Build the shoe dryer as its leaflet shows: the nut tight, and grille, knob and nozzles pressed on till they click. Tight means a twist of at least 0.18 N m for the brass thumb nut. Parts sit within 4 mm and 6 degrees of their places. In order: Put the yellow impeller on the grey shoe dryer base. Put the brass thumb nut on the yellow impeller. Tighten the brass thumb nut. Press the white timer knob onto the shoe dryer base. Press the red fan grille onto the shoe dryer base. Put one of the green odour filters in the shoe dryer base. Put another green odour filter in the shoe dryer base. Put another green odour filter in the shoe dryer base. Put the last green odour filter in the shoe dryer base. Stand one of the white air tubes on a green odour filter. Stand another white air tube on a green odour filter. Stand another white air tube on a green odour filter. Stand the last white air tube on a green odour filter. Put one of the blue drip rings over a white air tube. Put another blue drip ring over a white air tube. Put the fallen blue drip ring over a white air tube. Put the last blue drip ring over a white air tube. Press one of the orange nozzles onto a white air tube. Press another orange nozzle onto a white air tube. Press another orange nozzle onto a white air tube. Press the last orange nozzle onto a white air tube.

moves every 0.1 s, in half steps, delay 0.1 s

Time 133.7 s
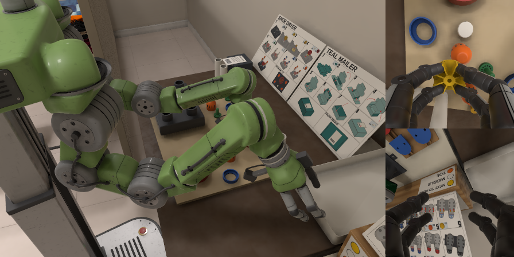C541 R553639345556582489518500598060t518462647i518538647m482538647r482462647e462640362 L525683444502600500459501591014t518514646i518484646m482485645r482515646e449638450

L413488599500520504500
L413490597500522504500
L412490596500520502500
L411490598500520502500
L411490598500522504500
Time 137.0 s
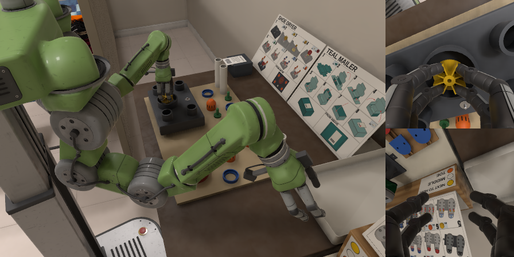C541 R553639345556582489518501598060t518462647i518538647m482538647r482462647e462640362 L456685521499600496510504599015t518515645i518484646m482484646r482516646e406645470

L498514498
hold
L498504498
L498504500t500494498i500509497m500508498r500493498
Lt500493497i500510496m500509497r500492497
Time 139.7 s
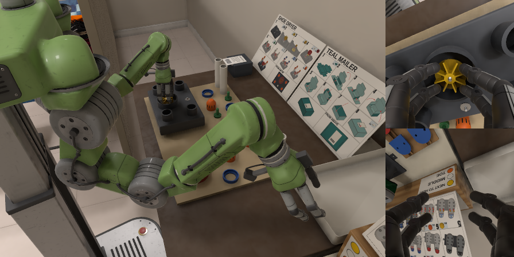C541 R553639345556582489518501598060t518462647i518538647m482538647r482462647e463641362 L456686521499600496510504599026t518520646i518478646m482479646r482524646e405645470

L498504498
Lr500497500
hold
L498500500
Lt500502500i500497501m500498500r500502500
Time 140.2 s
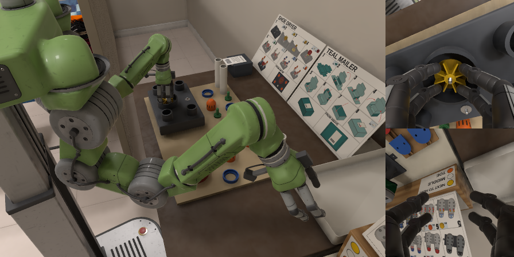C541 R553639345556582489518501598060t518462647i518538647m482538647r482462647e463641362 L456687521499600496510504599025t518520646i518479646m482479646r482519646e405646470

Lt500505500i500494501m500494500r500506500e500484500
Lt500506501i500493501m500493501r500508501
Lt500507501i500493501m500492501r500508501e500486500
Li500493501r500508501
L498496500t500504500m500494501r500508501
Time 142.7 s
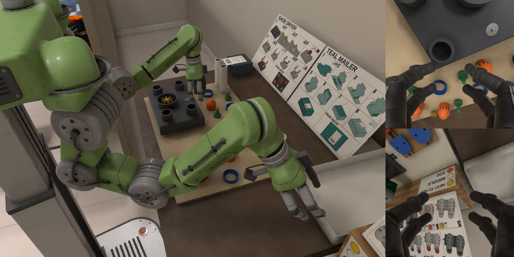C541 R553639345556582489518501598060t518462647i518538647m482538647r482462647e463641362 L495674504508600495519503598042t519529647i518471647m482471646r482529647e423635472

L612506447499510486500
L612506449499510486500
L612506449499510486500
L612504449499508486500
L612506449499508486500
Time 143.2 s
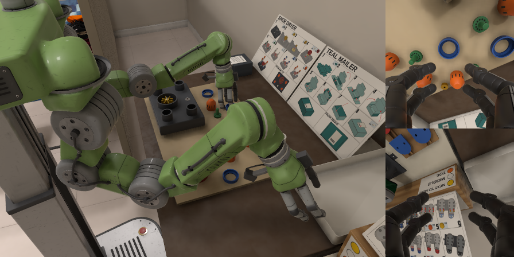C541 R553639345556582489518501598060t518462647i518538647m482538647r482462647e463641362 L527676489517598493529502596042t519529647i518471647m482471646r482529647e442633471

L611508451499508488500
L607516453499506488500
L595522458501504490500
L566526472501504492500
L537526484
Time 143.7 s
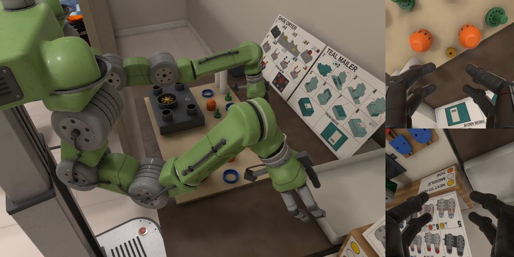C541 R553640345556582489518501598060t518462647i518538647m482538647r482462647e463641362 L555680476523597490535501594042t519529647i518471647m482471646r482529647e463621468

L512518495500500494500
hold
L498500504
hold
hold
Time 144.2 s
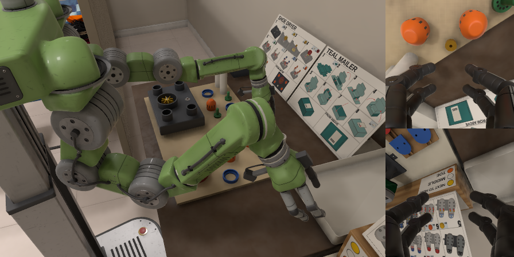C541 R553639345556582489518501598060t518462647i518538647m482538647r482462647e463641362 L559684475525596490535500593042t519529647i518471647m482471646r482529647e467618468

hold
hold
L494496502
hold
L494498502
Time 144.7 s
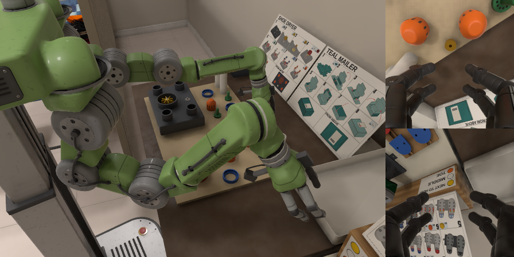C541 R553640345556582489518500598060t518462647i518538647m482538647r482462647e463641362 L559684475526596490535500594042t519529647i518471647m482471646r482529647e467618468

hold
hold
hold
R496502500 L496502502
R496516500e498516500 L496516502e502514500
R498532502e498532502 L496532500e502530500
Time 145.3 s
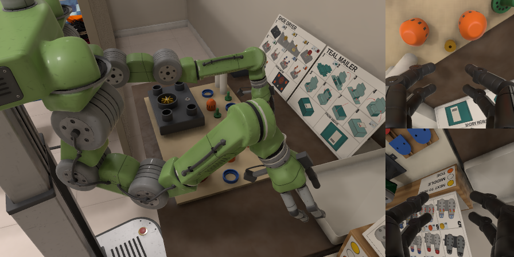C541 R553640345556582489518500598060t518462647i518538647m482538647r482462647e463641362 L559684476526596490535500594042t519529647i518471647m482471646r482529647e466619468

R498542502e500542502 L496542500e502536500
R498542500e500542500 L498540500e504536500
R498536500e502538500 L498536500e502538500
R496524502e506530500 L496524500e502534500
R496508502
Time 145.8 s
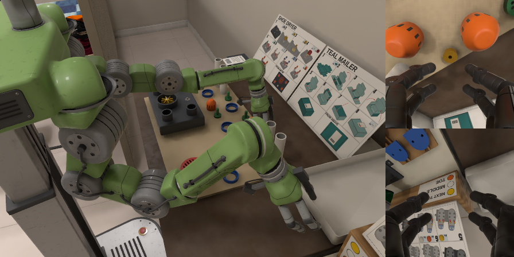C541 R553652345556582489518501598060t518462647i518538647m482538647r482462647e462651362 L559696475525596490535500594042t519529647i518471647m482471646r482529647e467629468

hold
hold
hold
hold
L496514502t500496500i500504500m500503500r500496500
L496530502t500491500i500509500m500509500r500490500
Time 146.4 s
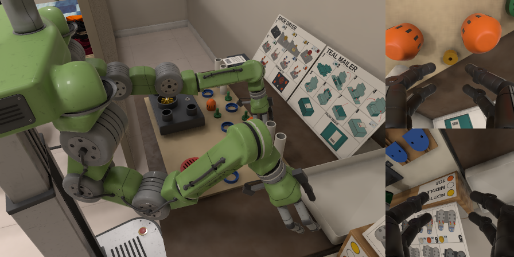C541 R553652345556582489518500598060t518462647i518538647m482538647r482462647e462653362 L558696475526596490535500594042t519529647i518471647m482471646r482529647e466631468

L496532502t500488500i500512500m500511500r500488500
L496526500t500498500i500502500m500501500r500498500
L496512500t500495499i500508498m500507499r500492498
Lt500491497i500514495m500513496r500486495
Lt500485494i500521492m500521492r500479492
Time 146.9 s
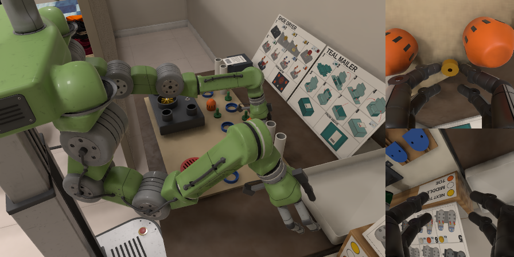C541 R553652345556582489518500598060t518462647i518538647m482538647r482462647e462653362 L558703476525596490536500593024t519520646i518480646m482479646r482520646e467632468

Lt500486495m500516494r500485494
Lt500485495i500519493
hold
hold
Li500520492
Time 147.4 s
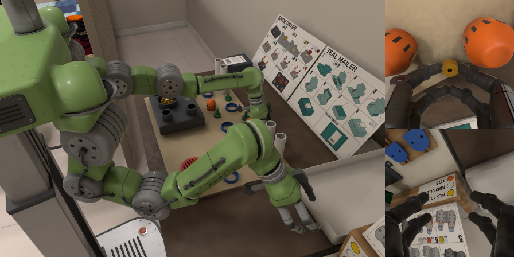C541 R553652345556582489518500598060t518462647i518538647m482538647r482462647e462653362 L558703476525596490535500594019t518517646i518482646m482493642r482505642e467632468

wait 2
R498494500 L496494500
R498484500e502486500 L496484500e500488500
R496468500e500470500 L496468500e500470500
R496454502e502458500 L496454502t500487495i500519493m500505498r500495498e502456500
R496444502e506452500 L494446502e500452500
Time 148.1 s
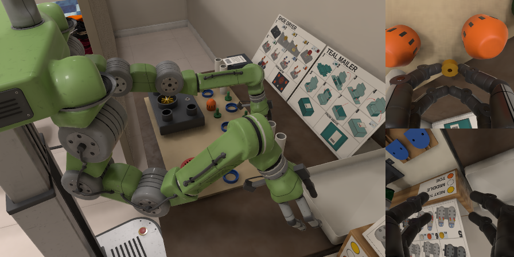C541 R553647345556582489518501598060t518462647i518538647m482538647r482462647e462650362 L559698476526596490535500594019t518517646i518482646m482493642r482505642e467630468

R496444502e506450500 L494444500e500452500
R498452500e502454500 L496450500e502452500
R498458500e502458500 L496456500e502454500
R498458502e500460500 L496460500e502454500
R496456502e502458500 L496456500e502454500
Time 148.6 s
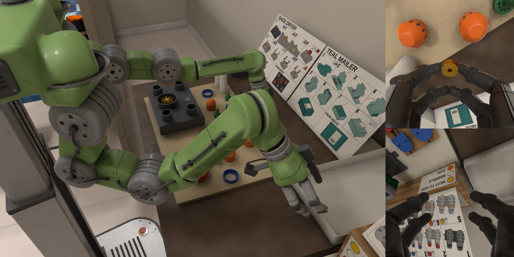C541 R553634345556582489518501598060t518462647i518538647m482538647r482462647e463637362 L558685476526596490535500594019t518517646i518482646m482493642r482506642e466618468

R496458502e500460500 L496458500t500488495e502456500
R496470500e498468502 L496470502r500495498e502458500
Re498482502 Le502472500
hold
L496498500
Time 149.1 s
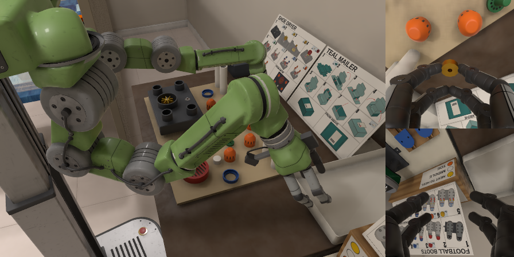C541 R553627345556582489518500598060t518462647i518538647m482538647r482462647e462628362 L558678476526596490535500593019t518517646i518482646m482493642r482506642e467608468

R498496502
hold
L492496501500498500500
L477496509500486500500
L459496515500472500500
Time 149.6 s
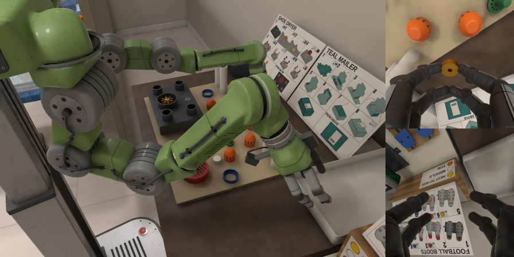C541 R553627345556582489518500598060t518462647i518538647m482538647r482462647e462628362 L558678476526596491534500594019t518517646i518482646m482493642r482506642e466608468

L438496522500454500500
L428494525500436498500
L426494525500428500500
L430494525500424502500
L434496524500422502500
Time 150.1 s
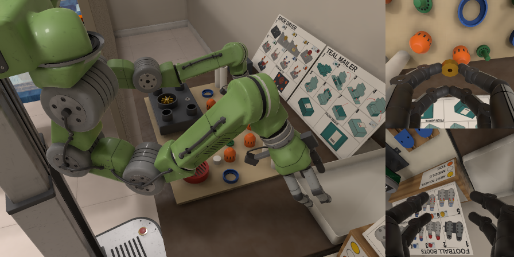C541 R553627345556582489518500598060t518462647i518538647m482538647r482462647e462628362 L541677482528596505481500598019t518517646i518482646m482493642r482506642e450624465

L438498524500420502500
L440496524500418502500
L442496522500418502500
L444496522500418500500
L444496522502416500500e492496497
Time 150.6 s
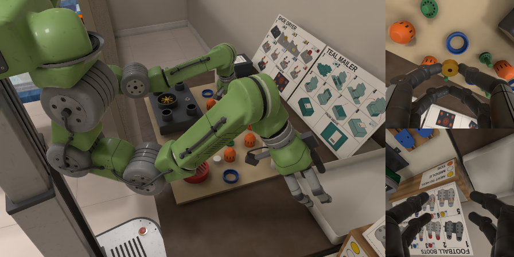C541 R553627345556582489518501598060t518462647i518538647m482538647r482462647e462628362 L525676489517596522419501558019t518518646i518482646m482493642r482506642e440627462

L444496522502416502500e500494502
Re500500500 L448496523500416502500e502484504
L448498523500416502500
L448498523500416502500
L449496521500418500500
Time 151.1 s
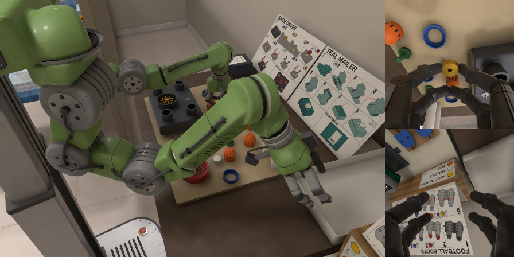C541 R553627345556582489518501598060t518462647i518538647m482538647r482462647e462628362 L510676495495596528401500483019t518518646i518482646m482493642r482506642e438624463

L448494523500416500500
L446496523500416502500
L448494523500418502500
L448496523500418500500
L446496525500418500500e488490525
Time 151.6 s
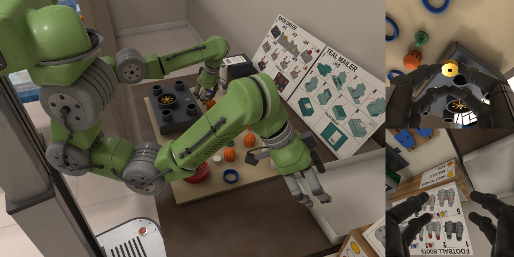C541 R553627345556582489518500598060t518462647i518538647m482538647r482462647e462628362 L496675501477596516442500418019t518518646i518482646m482493642r482506642e437616467

L444496524500416500500e484500527
L446494525500418500500
L444496526500420502500e476494525
L440498526500420502500e470506522
L438496526500420500500e463504520
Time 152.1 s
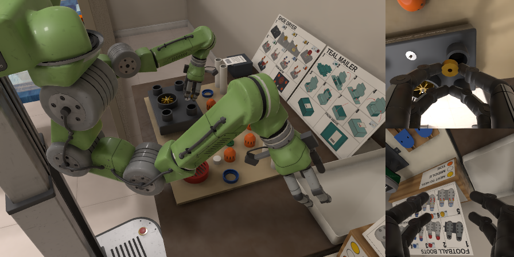C541 R553627345556582489518500598060t518462647i518538647m482538647r482462647e462628362 L481674507472596495517500401019t518518646i518482646m482493642r482506642e431614474

L436496526500420500500
L434500528500422502500e455502513
L430502529498424502500e453512509
L430508529498430500500e452512503
L432512528500436502500e454510499
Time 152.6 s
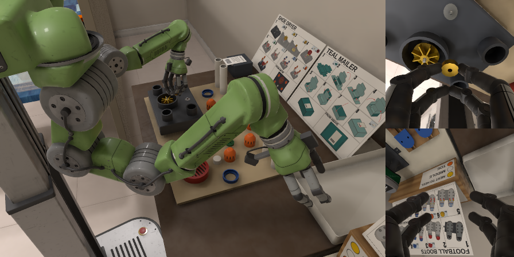C541 R553627345556582489518500598060t518462647i518538647m482538647r482462647e462628362 L464674514483596477579499439019t518518646i518482646m482493642r482506642e418615477

L449520519500452502500e468514498
L469522510500470500500e480514497
L486514505500486502500
L496504502502496502500
hold
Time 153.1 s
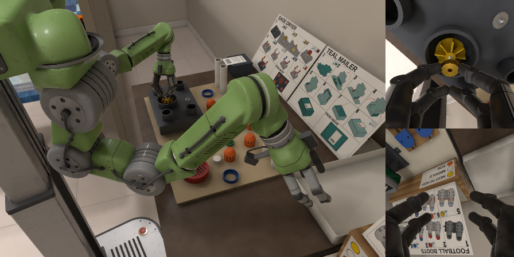C541 R553627346556582489518501598060t518462647i518538647m482538647r482462647e463628362 L454679518491596473595500468019t518518646i518482646m482493642r482506642e410618476

hold
hold
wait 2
L500500498
hold
hold
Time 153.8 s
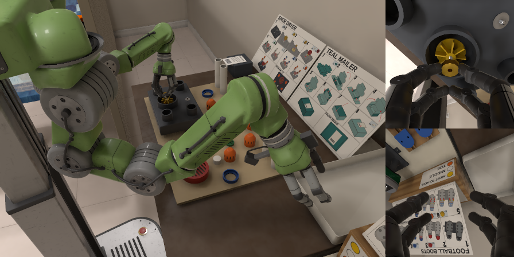C541 R553627346556582489518501598060t518462647i518538647m482538647r482462647e463628362 L454679517491596473595500467019t518518646i518482646m482493642r482506642e410618476

hold
L498500500500500498500
L498504500
L498514500
L498520500
L498514500
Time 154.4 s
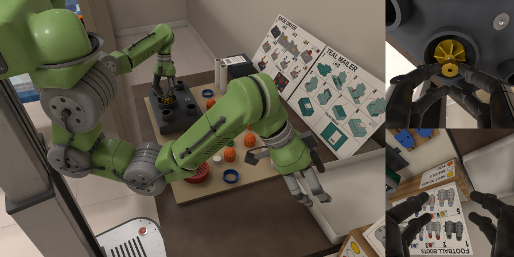C541 R553627346556582489518501598060t518462647i518538647m482538647r482462647e463628362 L455680517491596473595500467019t518518646i518482646m482493642r482506642e409620476

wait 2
Lt500490496i500514495m500504498r500496498
Lt500496499i500505499m500501500r500498500
Lt500501500i500499500m500499500r500501500
Lt500501500i500499500m500499500r500501500
Lt500502500i500498500m500498500r500502500
Lt500502500i500498500m500498500r500503500
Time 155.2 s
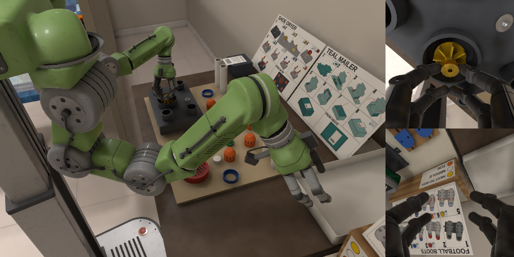C541 R553627346556582489518501598060t518462647i518538647m482538647r482462647e463628362 L454682518491596474595500467023t518520647i518480646m482492643r482507642e409621476

Lt500506500i500495500m500492501r500509501
Lt500504500m500489503r500512503
Li500497500m500489503r500512503
Lm500492503r500509503
Lm500495502
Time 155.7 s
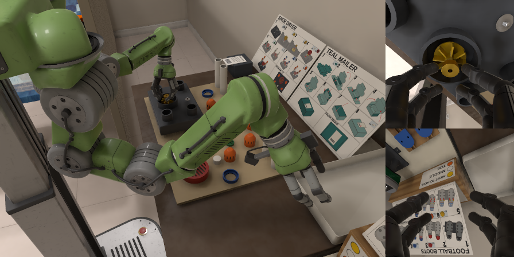C541 R553627346556582489518501598060t518462647i518538647m482538647r482462647e463628362 L454682518491596473595500467033t518524647i518476647m482480645r482520645e409621476

Lm500497501r500503501
Lm500498500
hold
Lr500501500
L498500498502500498500
L498500498508500497500
L496498496512500497500
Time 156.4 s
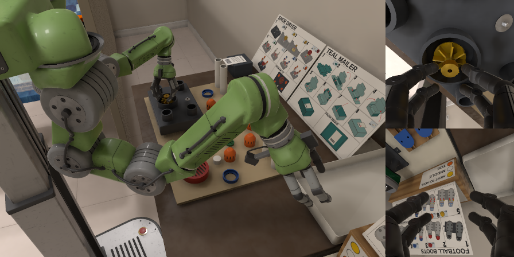C541 R553627346556582489518501598060t518462647i518538647m482538647r482462647e463628362 L455682517492596475595499467033t518525647i518476647m482476647r482524647e409621475

L496498496514500495500
L496498496514500495500
hold
Le498520496
Le500520500
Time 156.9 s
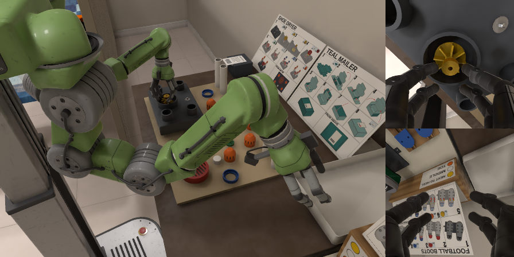C541 R553627345556582489518501598060t518462647i518538647m482538647r482462647e463628362 L454682517495599485595500467033t518525647i518476647m482476647r482524647e405624470

L498500500
hold
Lt500497500i500503500m500503500r500497500
Lt500495500i500505500m500505500r500495500
Lt500495500
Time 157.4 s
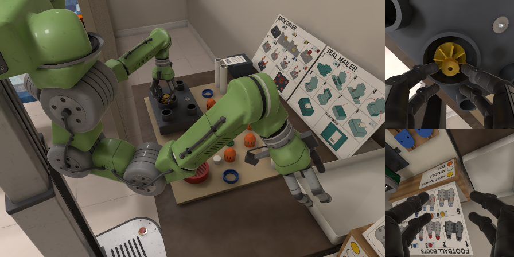C541 R553627346556582489518501598060t518462647i518538647m482538647r482462647e463628362 L454682517495599485595500467030t518523647i518477647m482477647r482523647e405625470

Lt500495500i500505500m500505500r500495500
Lt500499500i500505500m500505500r500495500
Lt500497499i500503499m500503499r500497499
Lt500491497i500511496m500510496r500490496
Lt500485494i500519492m500517492r500483492
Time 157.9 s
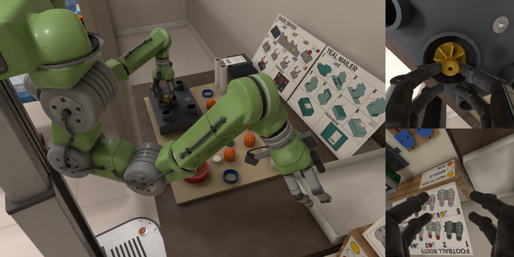C541 R553627346556582489518501598060t518462647i518538647m482538647r482462647e463628362 L454682517495599485595500467022t518519647i518482647m482484646r482516646e405625470

L498500500500508500500t500483493i500521491m500518492r500482492
L492498503500550500500t500482493i500523490m500513494r500487494
L488498507502594500500m500510496r500490496
L487498511502612498500
L489498511500616500500
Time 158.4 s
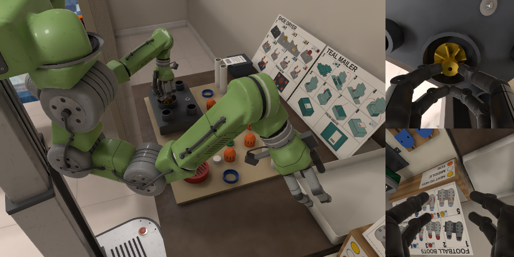C541 R553627345556582489518501598060t518462647i518538647m482538647r482462647e463628362 L453682518489599489569500428019t518517646i518483646m482494642r482506642e406627470

L493498514500616500500
L497500516500618500500t500484494i500522491m500509496r500491496
L501500514500616500500t500485494i500521491m500508496r500492496
L503498514500616500500t500486494i500520492m500507497r500493497
L507500512500616500500t500487495i500519493m500506498r500494498
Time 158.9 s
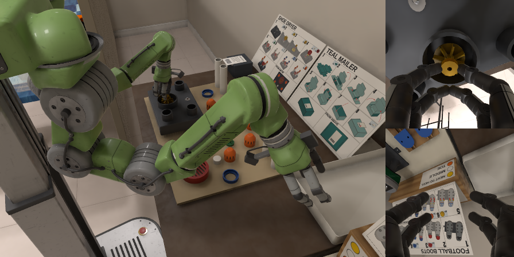C541 R553627346556582489518501598060t518462647i518538647m482538647r482462647e463628362 L451682523485599505467500406019t518517647i518482646m482494642r482506642e406635468

L509500511500616500500t500488495i500518493m500505498r500495498
L512500507500618500500i500517494
L514500503500618500500t500489496i500517494m500504498r500496498
L514500501498616500500i500516494
L514500497498616500500m500503498r500497498
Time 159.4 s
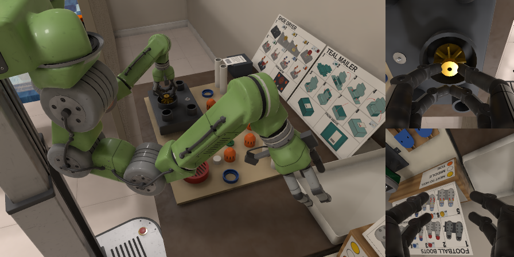C541 R553627346556582489518501598060t518462647i518538647m482538647r482462647e463628362 L455682526498599516401500488019t518517647i518482646m482494643r482506643e404645466

L512500493500618500500t500490496i500515494m500503499r500497499
L511500489500618500500i500515495r500498499
L509500487498616500500i500515494r500497499
L507500484498616500500t501489496
L503500484500616500500
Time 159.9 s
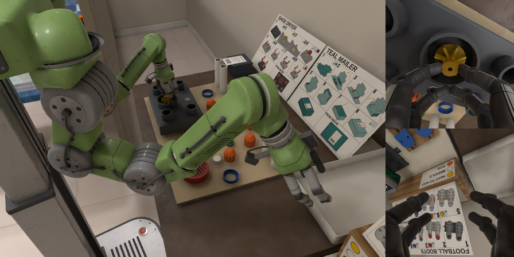C541 R553627346556582489518501598060t518462647i518538647m482538647r482462647e463628362 L460682524513599509445499583019t518518647i518482646m482494643r482507643e402649466

L499500482500616500500
L495500482498616500500
L493500484498618500500e507484514
L489500485500616500500
L487500487500616500500
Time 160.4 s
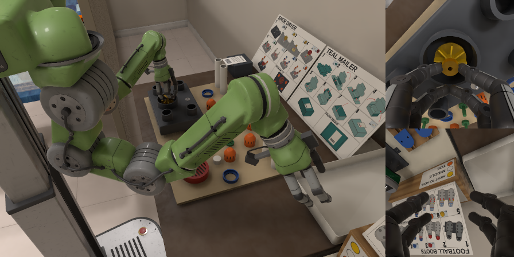C541 R553627346556582489518500598060t518462647i518538647m482538647r482462647e463628362 L460682519514599493550499586019t519518647i518483646m482494643r482507643e403648469

L485500491500616502500
L484498493498608502500
L488498495498566500500
L494500500500524500500
hold
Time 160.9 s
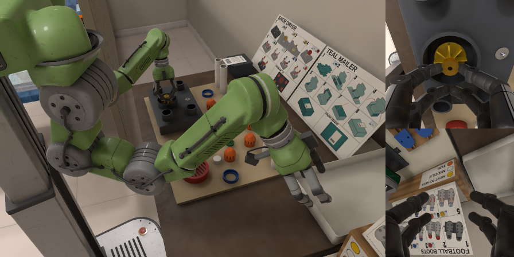C541 R553627346556582489518501598060t518462647i518538647m482538647r482462647e462628362 L457682517503599484598500519019t519518647i518483646m482494643r482507643e406642471

Le494476494
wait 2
Lt500491497i500511497m500503499r500497499
Lt500497499i500504499m500501500r500499500
Lt500501500i500499500m500499500r500501500
Lt500501500m500499500r500501500
Lt500502500i500498500m500498500r500502500
Lt500502500i500498500m500497500r500503500
Lt500505500i500494500m500491501r500509501
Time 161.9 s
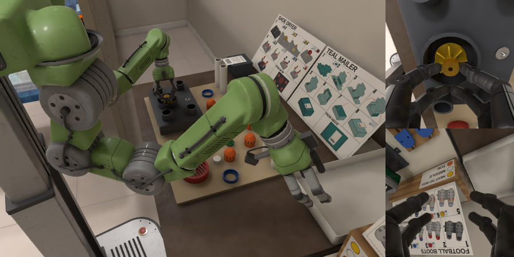C541 R553627346556582489518501598060t518462647i518538647m482538647r482462647e462628362 L457683517503599485598500519024t519521647i518480646m482492643r482509643e406642471

Li500495500m500488502r500512502
Li500497500m500488503r500511503
Lt500500499m500492502r500508502
L498498500500492498500m500495501r500505501
L504498500500454500500
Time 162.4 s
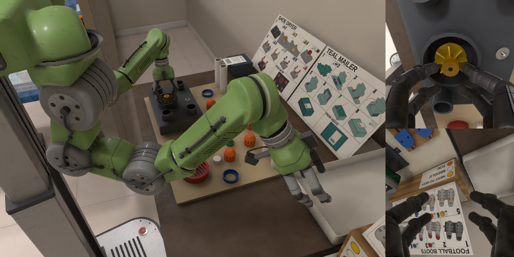C541 R553627346556582489518501598060t518462647i518538647m482538647r482462647e462628362 L457683517503599485598500520033t519525647i518476647m482478646r482522646e406642471

L510500503500414500500
L512498507500396500500
L507498511500392500500m500499500
L505498512500392500500
L503500512500392500500
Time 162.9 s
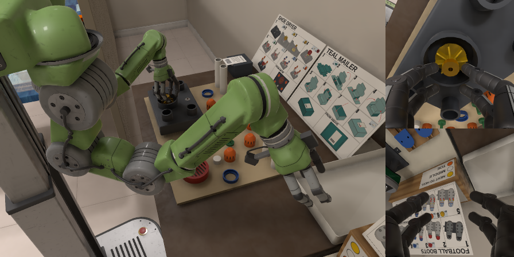C541 R553627346556582489518501598060t518462647i518538647m482538647r482462647e462628362 L459682519513599492550500587033t519524646i518476647m482476646r482524646e403643469

L501500512502394500500
L499500512502394500500
L495498514500392500500
L491498513500392498500
L489498511502392500500
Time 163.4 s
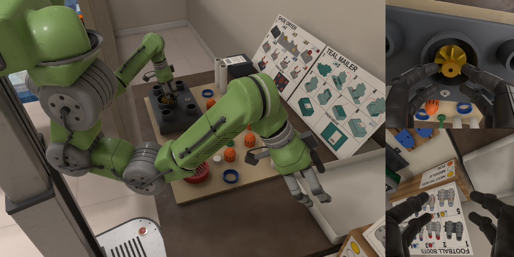C541 R553627345556582489518501598060t518462647i518538647m482538647r482462647e462628362 L459682523513599507451500587033t519524646i518476647m482476646r482524646e401641465

L488500507500392500500
L488500507500392500500
L486500505500392500500
L484498501502392500500
L482498497500392500500
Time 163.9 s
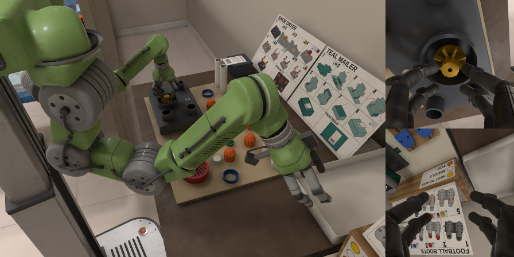C541 R553627346556582489518501598060t518462647i518538647m482538647r482462647e462628362 L456683526500599516400500503033t519524646i518476647m482476646r482524646e401637464

L484498495500394500500
L486498493500392500500
L489500491500392500500e513478511
Re500500500 L489500489500392500500e513482513
Re500502500 L491498485500392500500e511486513
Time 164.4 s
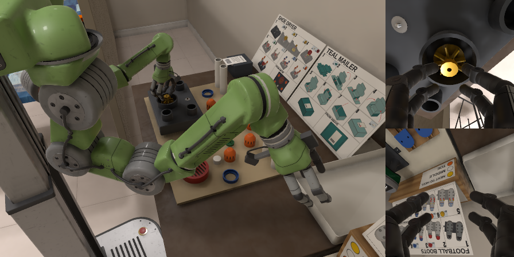C541 R553627345556582489518501598060t518462647i518538647m482538647r482462647e462628362 L452683523487599508445500416033t519524646i518476647m482476646r482524646e404630466

L495498486500392500500
L499500486500392500500e509492513
L501498486500392500500e505502510
L503498486500392500500e503500508
Re500500500 L505498488500398500500e500488504
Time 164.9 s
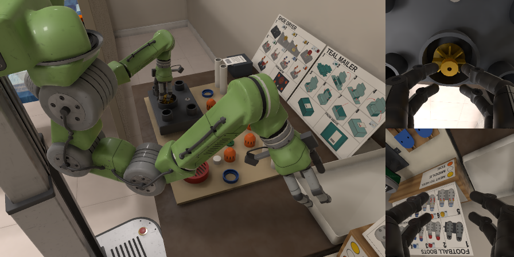C541 R553627345556582489518501598060t518462647i518538647m482538647r482462647e463628362 L452682519486599493544500410033t519524646i518476647m482476646r482524646e406627469

L503500492500436500500
hold
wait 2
Lt500498500i500503500m500502500r500498500
Lt500496500i500505500m500504500r500496500
hold
